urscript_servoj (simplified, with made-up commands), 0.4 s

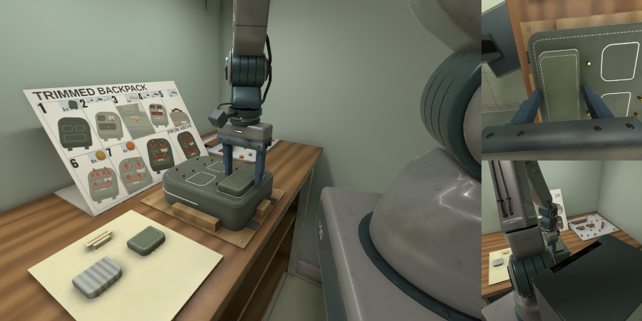R joints 14 28 -30 135 35 24 -147, 326 -227 93, 0 0 -100, 96 -29 0, 68. Torso joints 554. Base. Camera 239 214 324, 19 -90 -40, -98 -22 3
servoj([0.2383, 0.4917, -0.5298, 2.3575, 0.6189, 0.4253, -2.5660])
rq_move(97)
set_torso([0.554])
set_base([0.000, 0.000, 0.0000])

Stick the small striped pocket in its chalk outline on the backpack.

servoj([-0.0007, 0.4476, -0.6364, 2.3671, 0.6028, 0.4733, -2.2008])
set_base([0.000, 0.000, 0.0001])
